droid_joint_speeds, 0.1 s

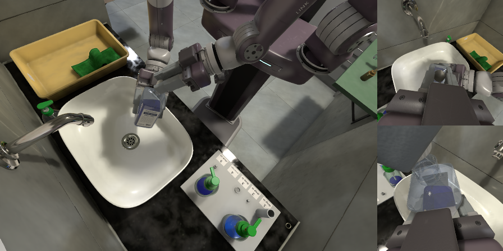R joints 7 28 48 105 -34 -63 -22, 501 -130 970, 78 41 -47, 58 -75 32, 67. L joints -31 11 32 110 -26 -31 9, 463 -108 1100, 57 -60 -56, -75 -66 -7, 28. Torso joints 781. Base. Camera 679 83 1476, -40 -16 -90, -59 79 13

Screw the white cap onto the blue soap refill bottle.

[0.00, 0.00, 0.00, 0.00, 0.00, 0.00, 0.00, 0.35, -0.01, 0.09, 0.04, -0.07, 0.05, -0.04, -0.05, 0.81, 0.000, 0.000, 0.000, 0.00]
